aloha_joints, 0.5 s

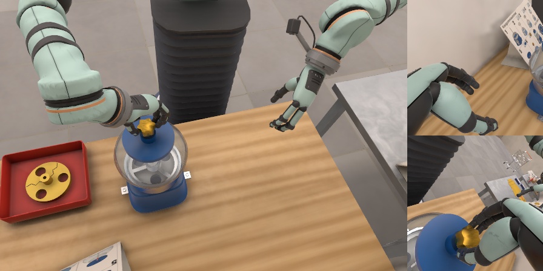R joints 76 42 -51 52 153 -122 -47, 550 -190 328, 0 0 -100, -44 90 0, 33, tips 12 16 104, 18 61 106, 4 61 105. L joints 74 55 -63 98 89 -59 72, 550 80 343, -10 -41 -91, -97 24 0, 52, tips 13 -7 105, 18 -72 105, 4 -71 105. Torso joints 317. Camera 862 -159 825, -48 14 -86, 15 99 8
[1.295, 0.963, -1.098, 1.711, 1.560, -1.023, 1.253, 0.65, 0.013, -0.007, 0.105, 0.018, -0.072, 0.105, 0.004, -0.071, 0.105, 1.331, 0.732, -0.896, 0.902, 2.678, -2.123, -0.824, 0.41, 0.012, 0.016, 0.104, 0.018, 0.061, 0.106, 0.004, 0.061, 0.105, 0.317]

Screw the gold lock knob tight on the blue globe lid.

[1.295, 0.963, -1.098, 1.711, 1.561, -1.023, 1.253, 0.65, 0.013, -0.006, 0.104, 0.018, -0.072, 0.105, 0.004, -0.071, 0.105, 1.207, 0.904, -0.854, 1.253, 2.383, -1.645, -0.511, 0.18, 0.014, 0.031, 0.102, 0.018, 0.050, 0.104, 0.004, 0.056, 0.104, 0.317]
